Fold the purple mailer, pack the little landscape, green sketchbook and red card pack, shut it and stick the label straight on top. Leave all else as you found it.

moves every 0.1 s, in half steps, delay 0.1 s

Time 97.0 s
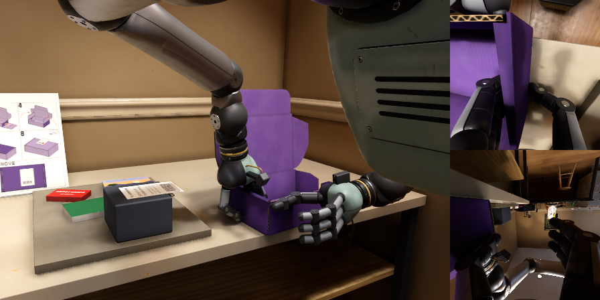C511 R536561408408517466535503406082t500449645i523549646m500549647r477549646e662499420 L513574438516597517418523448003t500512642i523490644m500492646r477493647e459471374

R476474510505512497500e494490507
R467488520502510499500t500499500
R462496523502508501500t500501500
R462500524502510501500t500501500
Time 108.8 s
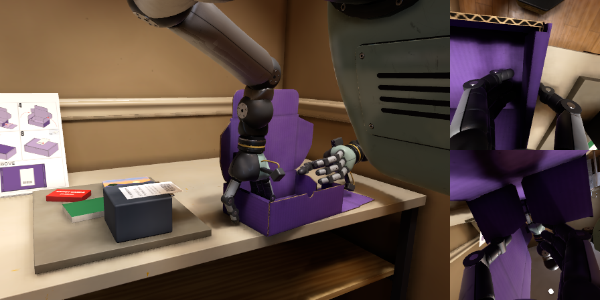C511 R560558472417520447549477416050t500467644i523536647m500535647r477535646e630496433 L514573437493600501419495442037t500525645i523473645m500471646r477477647e478468384

L499480496501500498500i500495502m500505501
L502460492499500496500i500497502m500506501
L505448489499500496500i500505500
L507446481497500495500i500508499m500503500
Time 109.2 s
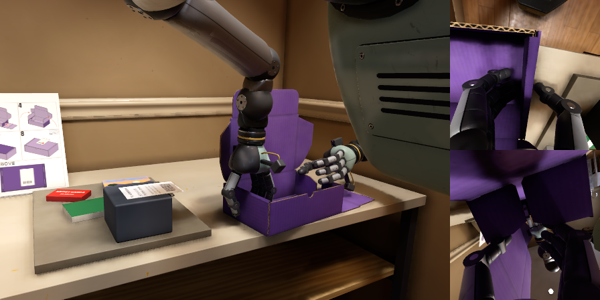C511 R560558472417520447549477416050t500468644i523536647m500535647r477535646e630496433 L514567436495600501419497442033t500525645i523469648m500475647r477477647e476465383

L512446479498500493500
L509450477500498494500e479468486
L493460475499500496500i500502500e478462483
L478470475499500498500e476462481
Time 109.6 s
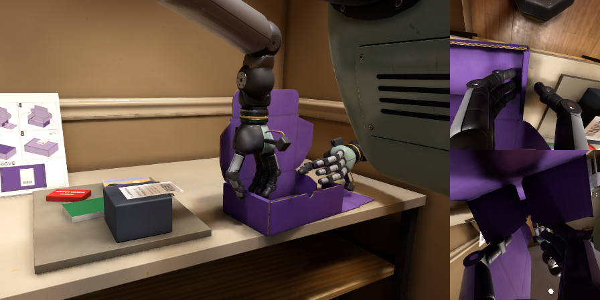C511 R560558472417520447549477416050t500468644i523536647m500535647r477535646e630496433 L516556431499600501419500441031t500525645i523476647m500476647r477477647e472459380

L478488481e483478487
L488504490
L495512496
L498514499
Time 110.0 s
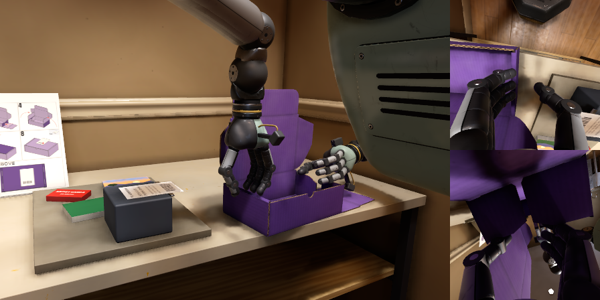C511 R560558472417520447549477416050t500467644i523536647m500535647r477535646e630496433 L513554428500600500419500441031t500525645i523477647m500476647r477477647e468454377

L498514499
L498518499
hold
Lr500497501
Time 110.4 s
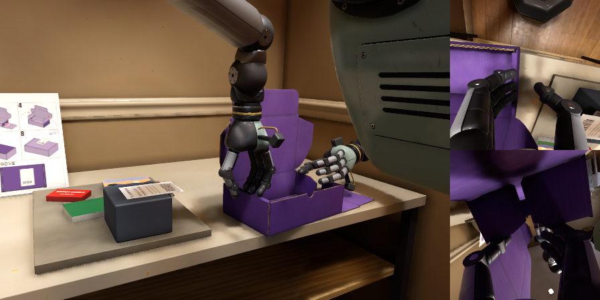C511 R560558472417520447549477416051t500467645i523536647m500535647r477535646e630496433 L513555428501600501419501441029t500525645i523478646m500478646r477479646e467455377

hold
Li500498501r500496501
Lt500499500i500499501m500499501r500499501
L497502497t500495500i500503501m500503501r500502501
L498490499t500493498i500502500m500502500r500502500
L515492513t500482494i500509498m500509498r500509498
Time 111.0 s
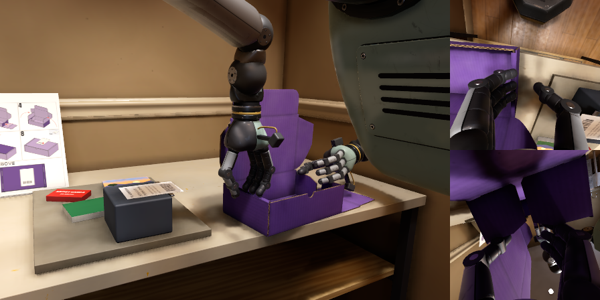C511 R560558472417520447549477416050t500467644i523536647m500535647r477535646e630497433 L513555428500600501419501441026t500523645i523479646m500479646r477479646e467455377

L528504525t500473487i500515495m500515495r500515495
L517538528505500504500t500503502i500499501m500499501r500499501
L495568524509500507500t500505503i500498501m500498501r500498501
L484578520t500502503i500501501m500501501r500501501
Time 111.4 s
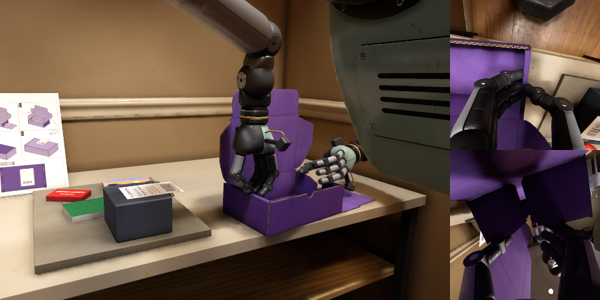C511 R560558472417520447549477416050t500467644i523536647m500535647r477535646e630496433 L516557433498600502419500441000t500504636i523487645m500487645r477487645e472457380

L480598526i500505499m500505499r500505499e518554516
R495504509500500500500 L498504508498500499500r500507498
Lt500504508i500506498m500507498r500507498
Lt500502505i500506498r500507498
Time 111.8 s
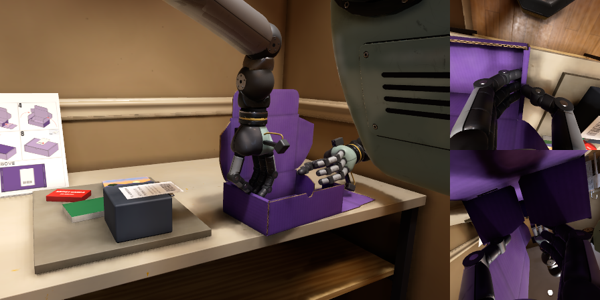C511 R560558472417521448548479415052t500466645i523536647m500535647r477535646e630497433 L516558434498600503419500441000t500503636i523486646m500486646r477486646e473458381

Lt500501504r500506498
Lt500499503i500505498m500505498
L496508499t500500502i500504498m500504498
L500490500502502501500t500508505i500499500m500499500r500499500
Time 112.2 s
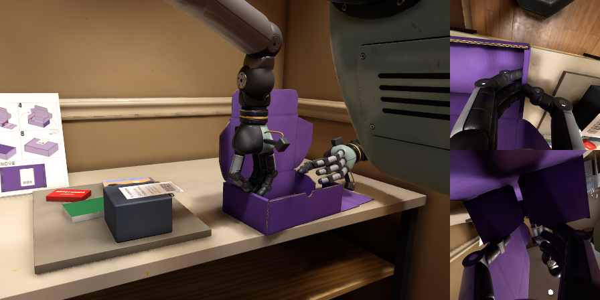C511 R560557473417520448548478415052t500465645i523536647m500535647r477535646e630496433 L516557434498600503419500441000t500503637i523487645m500487645r477487645e473457381

L500478500504504501500t500518507i500492501m500492501r500492501
L500480500t500521506i500488502m500488502r500487502
Lt500517504
Li500494501
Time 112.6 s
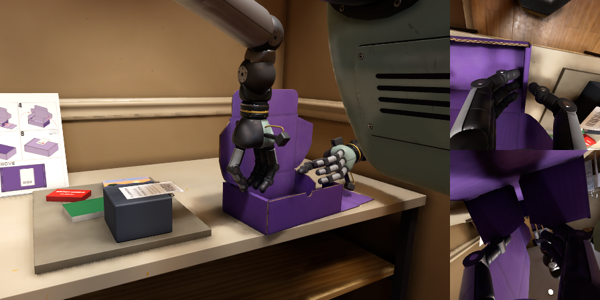C511 R560557473417520448548478415052t500466645i523536647m500535647r477535646e631496433 L516554435497600504418500442020t500518644i523480646m500480646r477480646e473455380

hold
hold
L498508499
L495528503
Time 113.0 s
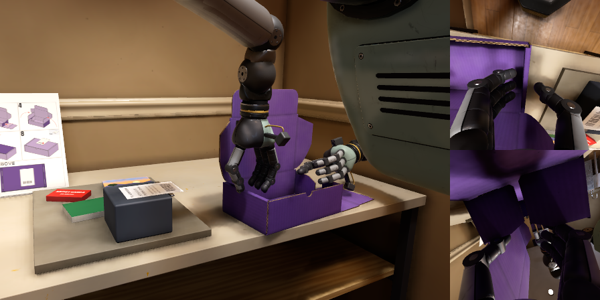C511 R560557473417520448548478415052t500466645i523536647m500535647r477535646e631496433 L516554435497600504418500442031t500525645i523477647m500477647r477476647e473455380

L494544507
L493550510
L493550510t500498500i500503500m500503500r500503500
L493550509t500496500i500505500m500505500r500505500e514530510
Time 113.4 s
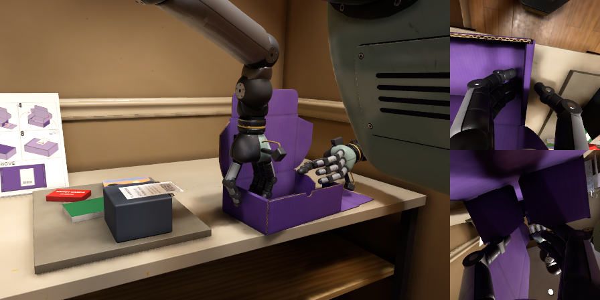C511 R560557473417520447548478415052t500466645i523536647m500535647r477535646e631496433 L515564437497600504418500442031t500525645i523477647m500477647r477476647e474460381

L494542507i500505500m500505500r500505500e512524508
L495524503t500496500i500505500m500505500r500505500
L498506499t500496500i500505500m500505500r500505500
Lt500496500i500505500m500505500r500505500
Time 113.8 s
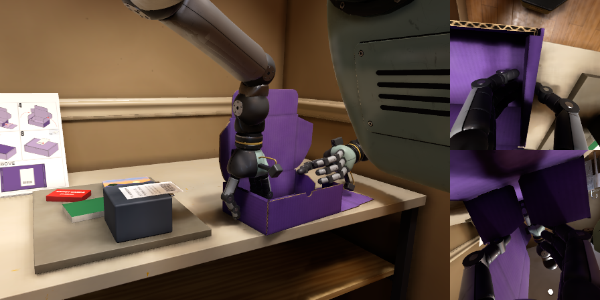C511 R560557473417520447548478415052t500466645i523536647m500535647r477535646e631496433 L514571438497600504418500442021t500521645i523482647m500482647r477482647e476465383

Lt500496500i500505500m500505500r500506500
Lt500496500i500505500m500505500r500506500
Lt500496500i500505500m500505500r500506500
R499506496 Lt500496501i500505500m500505500r500506500
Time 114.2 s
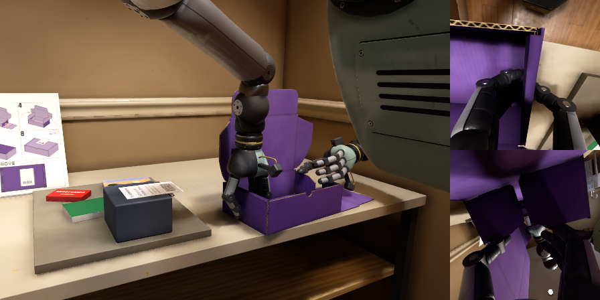C511 R560557473417520447548478415052t500466645i523536647m500535647r477535646e631496433 L514571438497600504418500442011t500517645i523488647m500488647r477488647e475465383

Lt500496501i500505500m500505500r500506500
R501508496 Lt500498499i500502499m500502499r500503499
R500510494 L497500495t500486493i500507496m500507496r500508496
R494510484497502497500 L491500489t500475485i500513493m500513493r500514492
